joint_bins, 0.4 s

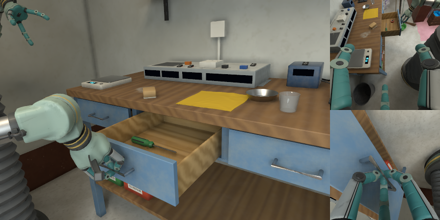R joints -35 40 45 100 -133 80 8, 277 -585 41, 53 9 -84, -47 86 -21, 0, tips 0 -10 145, 5 1 145, -6 0 145. L joints 69 35 -29 116 -115 111 -113, 441 74 441, 10 -75 -65, -91 -33 25, 142, tips 0 82 147, 71 -41 147, -71 -41 147. Torso joints 298. Camera -47 -1042 380, 74 59 -32, 61 -79 -6

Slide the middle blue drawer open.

127 128 129 128 129 128 127 70 128 105 133 157 144 137 101 144 137 128 128 128 128 128 128 128 255 128 128 128 128 128 128 128 128 128 128
